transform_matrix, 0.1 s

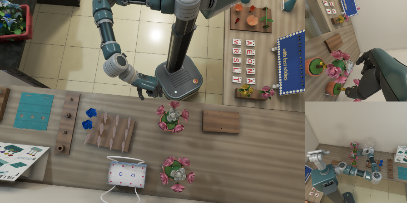R 273 -446 395, 54 -13 -83, 34 94 7, 43, tips 15 7 124, 15 87 126, 6 43 75, -10 40 66, -22 39 59. Base. Camera 467 -546 1238, -20 11 -97, 49 87 0
matrix: -0.773 0.341 0.536 0.273 0.324 0.937 -0.130 -0.446 -0.546 0.073 -0.834 0.395; gripper: 0.043; thumb: 0.015 0.007 0.124; index: 0.015 0.087 0.126; middle: 0.006 0.043 0.075; ring: -0.010 0.040 0.066; little: -0.022 0.039 0.059
base: 0.000 0.000 0.000

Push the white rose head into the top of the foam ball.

done
